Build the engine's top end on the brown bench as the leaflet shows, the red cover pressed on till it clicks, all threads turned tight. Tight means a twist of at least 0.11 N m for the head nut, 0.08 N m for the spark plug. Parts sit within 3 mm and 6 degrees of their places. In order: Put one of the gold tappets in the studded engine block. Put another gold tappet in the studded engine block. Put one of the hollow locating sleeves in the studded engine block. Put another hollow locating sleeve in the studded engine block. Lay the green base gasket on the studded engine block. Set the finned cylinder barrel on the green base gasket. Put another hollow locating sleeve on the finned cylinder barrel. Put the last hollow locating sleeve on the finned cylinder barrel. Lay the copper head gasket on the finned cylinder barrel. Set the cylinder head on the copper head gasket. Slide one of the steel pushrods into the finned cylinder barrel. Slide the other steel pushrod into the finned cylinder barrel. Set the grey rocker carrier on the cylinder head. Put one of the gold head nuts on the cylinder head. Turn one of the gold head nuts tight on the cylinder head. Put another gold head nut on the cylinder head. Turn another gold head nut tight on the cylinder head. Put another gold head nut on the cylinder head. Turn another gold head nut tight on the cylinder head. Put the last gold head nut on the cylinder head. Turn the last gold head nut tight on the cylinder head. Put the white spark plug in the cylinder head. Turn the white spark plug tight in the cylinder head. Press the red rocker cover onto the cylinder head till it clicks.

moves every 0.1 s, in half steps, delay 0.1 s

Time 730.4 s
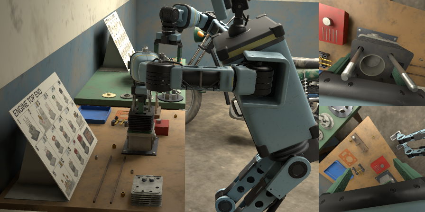C520 R514621754500600500587500450110e569581807 L488662676500600500492500400098e504600601

Le499494503
Le499494503
Le499494503
L504488500e501494502
L501488502e501494502
L498488501e500492506
L497488499e501492502
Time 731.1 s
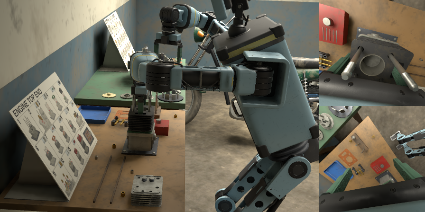C520 R514621754500600500587500450110e569581807 L488662676501600500492500400098e504600602

L497488497e501490497
L499488492e500490496
Le501490497
Le501490502
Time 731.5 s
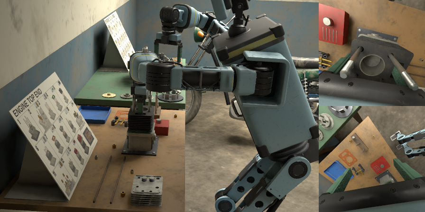C520 R514621754500600500587500450110e569581807 L488662676501600500492501400098e504600601

Le500490500
Le500490500
Le500490500
Le500490500
Le500490500
L500488496e501490502
L506488500e500490506
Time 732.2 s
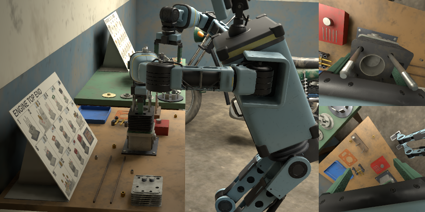C520 R514621754500600500587500450110e569581807 L488662676501600500492501400098e504600601

L507488502e500490506
L503488503e500492511
L499488503e501492508
L496488501e501492504
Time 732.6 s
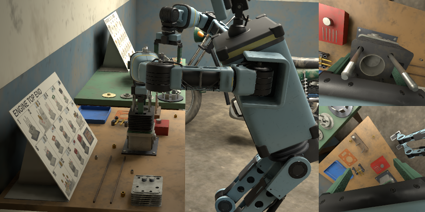C520 R514621754500600500587501450110e569581807 L488662676501600500492500400098e504600602

L496488500e501492502
L497484499e500490500
Le500490500
Le501490502
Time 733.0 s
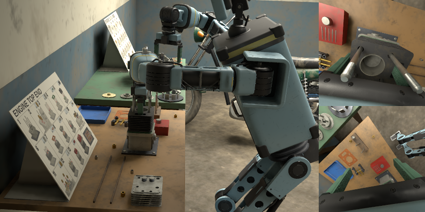C520 R514621754500600500587500450110e569581807 L487663676501600499492499400098e504600602

Le500488500
Le500488500
Le500490500
Le500490500
L499484498e500492500
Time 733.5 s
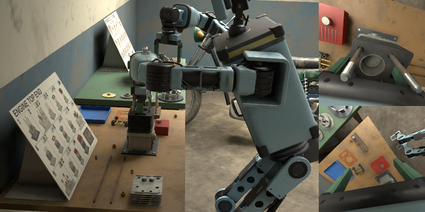C520 R514621754500600500587500450110e569581807 L487663676501600499492499400098e504600602

L501490497e500494500
L503490497e502492493
L503488497e501492497
Le500490500
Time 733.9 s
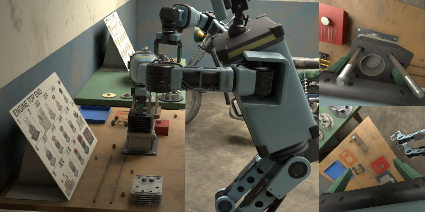C520 R514621754500600500587500450110e569581807 L488664676501600500492500400098e504601601

Le501490502
Le501490502
Le501490502
Le501490502
L501498497498500501510e500490504
L501498497498500501507e500490504
Le500496504
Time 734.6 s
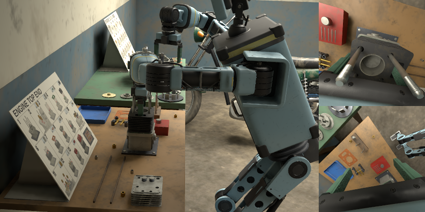C520 R514621754500600500587501450110e569581807 L487663676500600500493500400108e504599601

hold
hold
hold
hold
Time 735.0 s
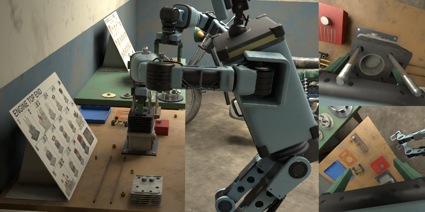C520 R514621754500600500587500450110e569581807 L488664676500600499492499400105e504599601

hold
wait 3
L498500501
hold
hold
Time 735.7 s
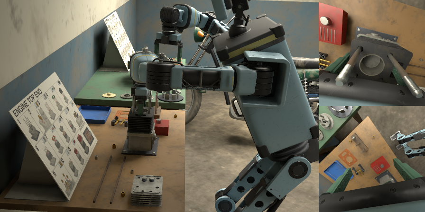C520 R514621754500600500587501450110e569581807 L488664676500600499492499400105e504600602

hold
L500462500
L500422500
L501398497
L500392489501498497460
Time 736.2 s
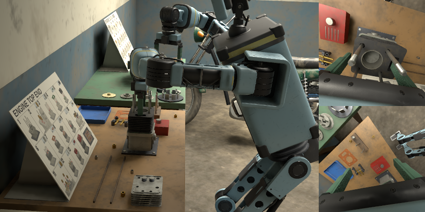C520 R514621754500600500587501450110e569581807 L487653676500600499492499400105e504592601

L498402460500488494460
L495424429500480489460
L492456405501474485460e514484418
L492490392500468483460e519498408
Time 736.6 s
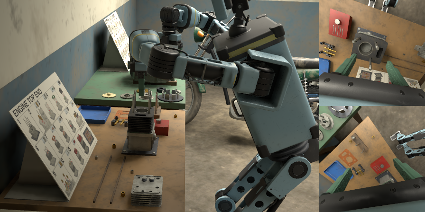C520 R514621754500600500587500450110e569581807 L487633665506600500503500400064e507585589

L491520390502464482469
L492542398504464482500
L494564408506464481500
L494574417506464483500
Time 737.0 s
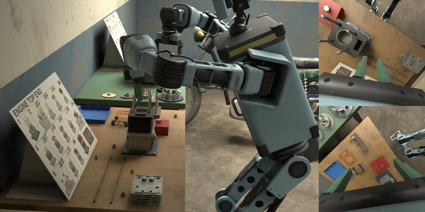C520 R514621754500600500587500450110e569580807 L485639641519598506530500405026e512592568

L495584425506464483500
L494590434507466485500
L494594438508468486500e529546453
L495594440510468486500e531542456
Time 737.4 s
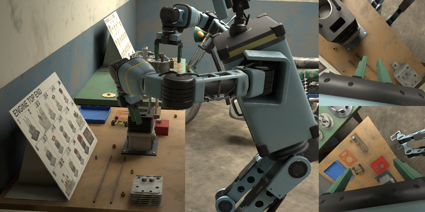C520 R514621754499600500587501450110e569581807 L484658625528594518554500416026e519604556

L495592440512468487500
L492590443511468489500
L495582459508478493500
L498564477505488496500
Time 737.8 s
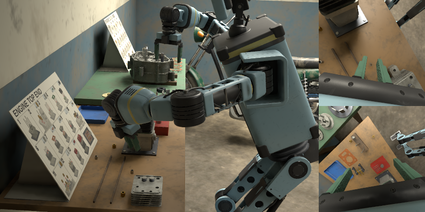C520 R514621754499600500587501450110e569581807 L483679613531589532573499431026e526614549

L498536490
hold
hold
hold
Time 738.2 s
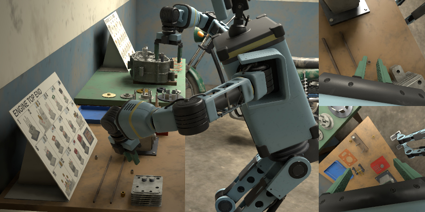C520 R514621754500600500587501450110e569581807 L483686611531589535575500434026e527616549

hold
L498520505500498500500
L498540507
L500544504
L498536501
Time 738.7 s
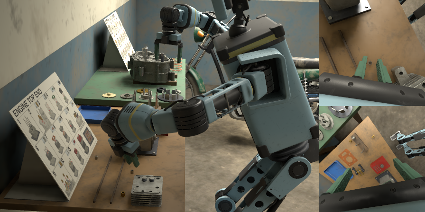C520 R514621754500600500587501450110e569581807 L483691612531589535575500434026e526619550

L500522500
hold
hold
L498498501500500500474
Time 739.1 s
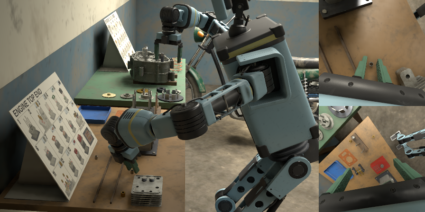C520 R514621754500600500587501450110e569581807 L483695612531589535575500434026e526620551

hold
L500500500
hold
hold
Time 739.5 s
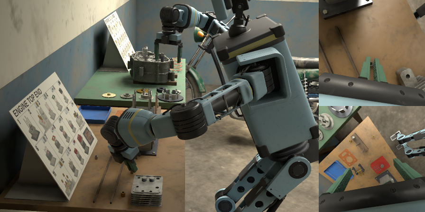C520 R514621754500600500587501450110e569581807 L483695612531589535575500434010e525620551

hold
L504472518500496500500
L508442540500490500500e498470494
L514424559500486500500e491462499
L518420570500484500500
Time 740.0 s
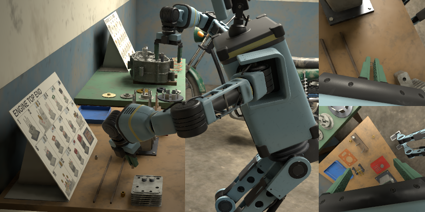C520 R514621754499600500587501450110e569581807 L484686617528589536579500438010e525615550

L518418577500484500500
L516416577500484500500
L518418577500482500500
L518418577502482499500
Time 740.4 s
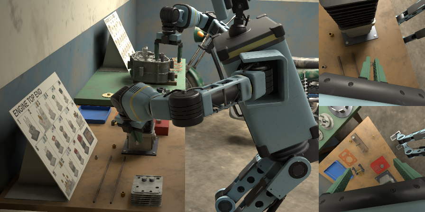C520 R514621754500600500587501450110e569581807 L488668634523589539586500449010e521608553

L518418577502482499500
L518416577500482500500e476456533
L517416575500484500500e475452537
L517418575500484500500e477454541
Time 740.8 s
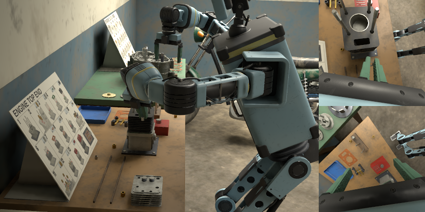C520 R514621754500600500587501450110e569581807 L491650651518589542592500461010e516599560

L517418575500482500500e478454544
L517424573503482501500e481452547
L514458555502488499500
L509490535500492500500
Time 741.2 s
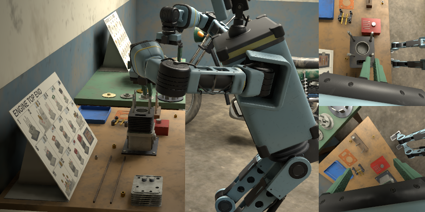C520 R514621754499600500587501450110e569580807 L495633667512589545596501473010e512590570

L504506516
hold
hold
L501504497502500499500
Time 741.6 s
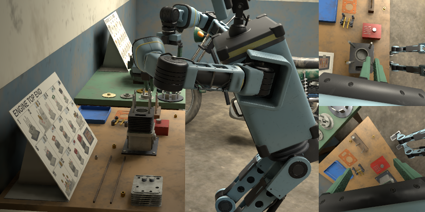C520 R514621754500600500587501450110e569581807 L496633670511589545597501476010e511590572

L501508497
L499510498
L500512500
L500512500
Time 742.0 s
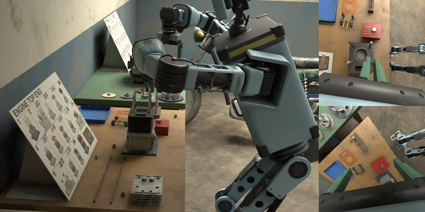C520 R514621754500600500587501450110e569581807 L496635670511588546597500476010e511591571

L500510500
hold
hold
L500500500
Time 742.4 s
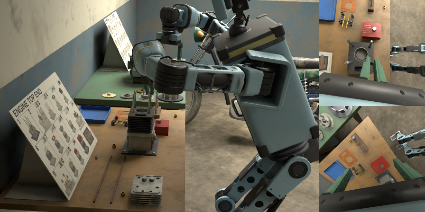C520 R514621754500600500587501450110e569581807 L496637670511588546597500476010e511592571

hold
L500506500
L499532498
L499560498
L500572500
L500572500
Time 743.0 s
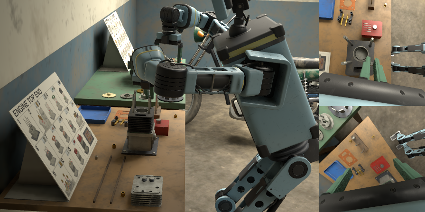C520 R514621754500600500587501450110e569581807 L496645670511588546597500476010e511598571

L499554498
L500534500
L499514498
hold
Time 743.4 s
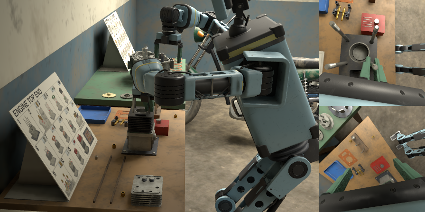C520 R514621754500600500587501450110e569581807 L496656670511588546597500476010e511602571

L500500500
Le500492500
hold
hold
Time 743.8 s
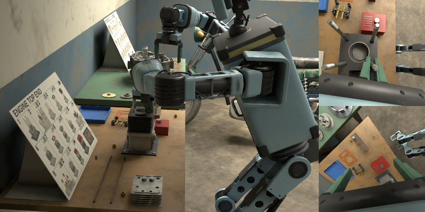C520 R514621754499600500587501450110e569580807 L496656670511588546597500476010e511601571

L499502498
L499504498500502500514
hold
L500502500500500500500
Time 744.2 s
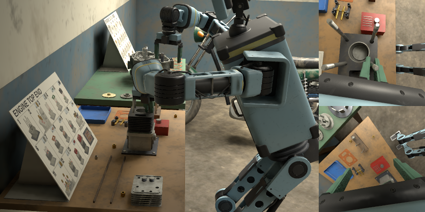C520 R514621754500600500587501450110e569581807 L496656670512588546597500475023e511602571

hold
hold
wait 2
L500462500
L500420500
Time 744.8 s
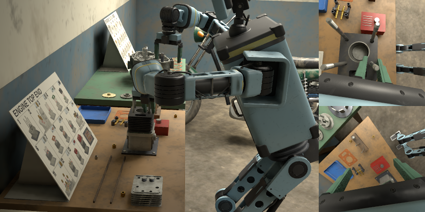C520 R514621754500600500587501450110e569581807 L496656670512588546597500475024e511600571

L492394496500494500500
L485394493500488500503
L468420484500478500500e509456490
L455458476500470500500e510468488
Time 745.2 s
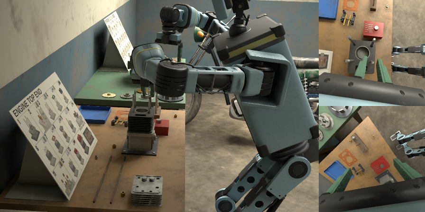C520 R514621754499600500587501450110e569581807 L493634668508588546598501482027e512590569

L455488476500470500500
L456508478500468500500
L443536474500454500500
L427558465500436500500
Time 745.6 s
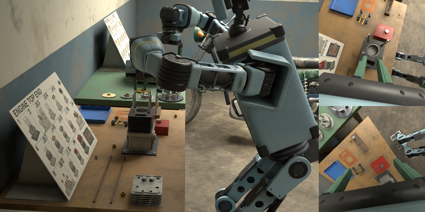C520 R514621754499600500587501450110e569581807 L483632663496588547600500507027e514589566

L423576458500426500500
L424586458501422502500
L427594459501422502500
L429598458501422502500e489528517
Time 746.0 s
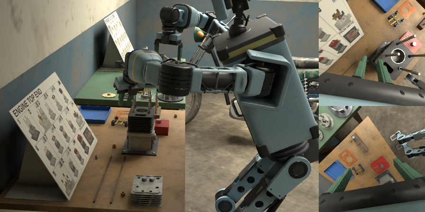C520 R514621754500600500587501450110e569581807 L467650654472588538580500559027e514594565

L431598458500422500500
L431596459500422500500
L435598458499424503500
L440592460499428503500
